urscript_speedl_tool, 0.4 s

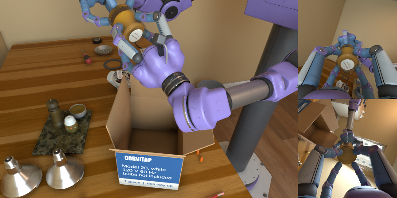R -85 207 624, 54 33 -77, -24 -82 -52, 49, tips 0 -34 177, 36 0 177, -1 34 176, -37 -2 177. L -41 235 559, -53 -31 79, 51 -86 0, 61, tips 0 39 177, 39 -1 177, 0 -42 177, -42 0 177. Camera 678, 1 64 77, 100 -1 0

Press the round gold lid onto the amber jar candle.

speedl(in_tool([0.000, 0.000, 0.000, 0.00, 0.00, 0.00]), a=5) # right
rq_move(177) # right
set_thumb([0.000, -0.069, 0.021]) # right
set_index([0.088, 0.000, 0.034]) # right
set_middle([0.000, 0.085, 0.033]) # right
set_ring([-0.085, 0.001, 0.034]) # right
speedl(in_tool([0.000, 0.000, 0.000, 0.00, 0.00, 0.00]), a=5) # left
rq_move(194) # left
set_thumb([0.000, 0.000, 0.000]) # left
set_index([0.000, 0.000, 0.000]) # left
set_middle([0.000, 0.000, 0.000]) # left
set_ring([0.000, 0.000, 0.000]) # left
